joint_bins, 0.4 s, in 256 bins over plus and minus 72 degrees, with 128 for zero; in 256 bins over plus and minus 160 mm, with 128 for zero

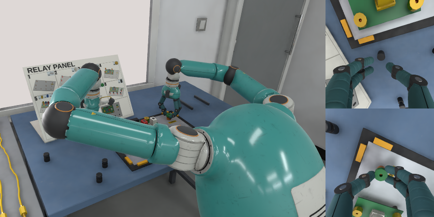R joints 115 47 -65 97 94 -99 -130, 504 -46 37, 0 0 -100, -90 -44 0, 18, tips 0 -17 145, 12 18 146, -12 17 146. L joints 116 90 -75 104 104 -92 22, 505 328 61, 1 -1 -100, -94 33 -1, 24, tips 0 22 146, 12 -20 146, -12 -20 147. Torso joints 351. Base. Camera -335 650 623, 70 -55 -46, -58 -81 8

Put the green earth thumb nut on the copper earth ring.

129 129 127 129 129 130 213 5 128 131 126 128 126 127 128 127 127 128 128 128 128 128 128 128 49 128 128 128 128 128 128 128 128 128 128 128 128 128
